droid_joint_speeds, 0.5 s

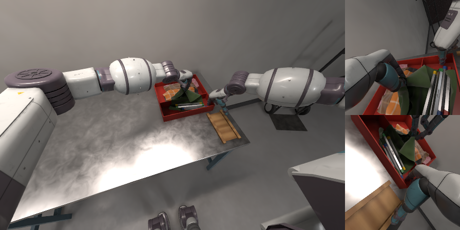R joints 82 75 -88 112 58 -53 22, 576 -422 49, -20 -24 -95, 89 35 -28, 85, tips 22 -14 152, 22 129 153, 8 54 93. L joints 97 12 -100 83 52 -33 38, 744 -261 114, 11 -16 -98, -59 78 -20, 0, tips 20 -48 151, 25 -66 153, 8 -56 79. Torso joints 512. Base. Head -14 54. Camera 164 -18 673, 56 -14 -81, -25 -97 0

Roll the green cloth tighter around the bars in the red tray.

[0.01, -0.01, 0.00, 0.02, 0.02, -0.09, 0.01, 0.28, 0.000, 0.000, 0.000, 0.000, 0.000, 0.000, 0.000, -0.002, 0.000, 0.00, 0.00, 0.00, 0.00, 0.00, 0.00, 0.00, 1.00, 0.000, 0.000, 0.000, 0.000, 0.000, 0.000, 0.000, 0.000, 0.000, 0.000, 0.000, 0.000, 0.000, 0.00, 0.00]
